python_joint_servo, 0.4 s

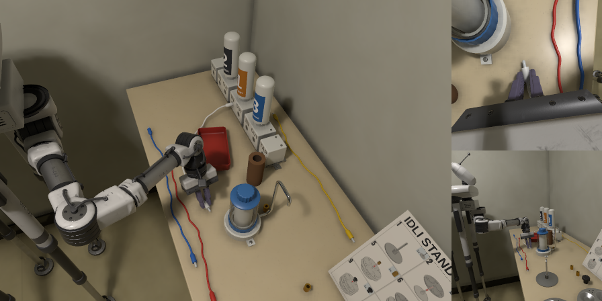R joints 84 91 -95 116 68 -94 113, 648 -273 19, 6 -38 -92, -99 -17 1, 13. Torso joints 628. Base. Camera 487 -820 968, 25 59 -77, 93 -37 2
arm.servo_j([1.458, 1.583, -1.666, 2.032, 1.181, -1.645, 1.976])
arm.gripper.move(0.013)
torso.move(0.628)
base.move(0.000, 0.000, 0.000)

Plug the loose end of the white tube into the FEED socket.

arm.servo_j([1.358, 1.634, -1.590, 2.101, 1.245, -1.655, 1.888])
arm.gripper.move(0.000)
